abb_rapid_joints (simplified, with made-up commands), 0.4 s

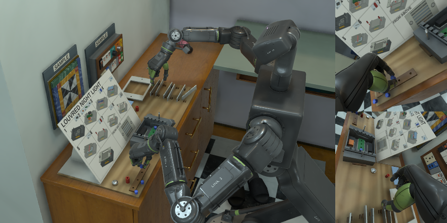R joints 89 59 -88 80 113 -62 -41, 548 -299 143, 0 1 -100, 55 83 0, 36, tips 15 11 124, 15 82 126, 6 43 74, -10 40 66, -22 39 59. L joints 45 44 -52 122 33 -87 56, 468 165 59, 0 0 -100, -100 5 0, 0, tips 15 -37 124, 16 -59 125, 6 -44 70, -9 -40 61, -20 -39 55. Torso joints 354. Base. Camera 60 1225 1181, 22 -76 -61, -96 -29 2
T_ROB_R: MoveAbsJ [89.5,58.9,-87.8,79.9,113.1,-62.2,-41.0], v10, fine, tool0;
T_ROB_R: g_MoveTo 36.3;
T_ROB_R: Set_thumb [14.8,11.4,124.2];
T_ROB_R: Set_index [15.4,82.1,125.6];
T_ROB_R: Set_middle [5.9,43.4,74.2];
T_ROB_R: Set_ring [-9.6,40.3,65.5];
T_ROB_R: Set_little [-21.6,38.8,59.2];
T_ROB_L: MoveAbsJ [45.3,44.1,-52.1,121.7,33.5,-87.5,55.5], v10, fine, tool0;
T_ROB_L: g_MoveTo 0.0;
T_ROB_L: Set_thumb [14.8,-36.5,124.3];
T_ROB_L: Set_index [15.8,-58.7,125.4];
T_ROB_L: Set_middle [6.1,-44.4,69.6];
T_ROB_L: Set_ring [-9.5,-39.7,60.8];
T_ROB_L: Set_little [-20.4,-39.1,55.0];
Set_torso [354.4];
Set_base [0.0,0.0,0.0];

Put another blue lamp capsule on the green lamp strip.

T_ROB_R: g_MoveTo 36.5;
T_ROB_R: Set_thumb [14.8,11.5,124.2];
T_ROB_R: Set_index [15.4,82.0,125.6];
T_ROB_R: Set_middle [5.9,43.5,74.3];
T_ROB_R: Set_ring [-9.6,40.2,64.8];
T_ROB_R: Set_little [-21.4,38.9,59.3];
T_ROB_L: MoveAbsJ [46.6,44.0,-51.3,122.2,35.0,-89.2,55.3], v40, fine, tool0;
T_ROB_L: Set_thumb [16.0,-48.9,120.5];
T_ROB_L: Set_index [17.7,-46.8,121.4];
T_ROB_L: Set_middle [6.1,-44.5,64.8];
T_ROB_L: Set_ring [-9.5,-39.7,57.8];
T_ROB_L: Set_little [-20.4,-40.1,52.1];
Set_base [0.1,0.0,0.0];
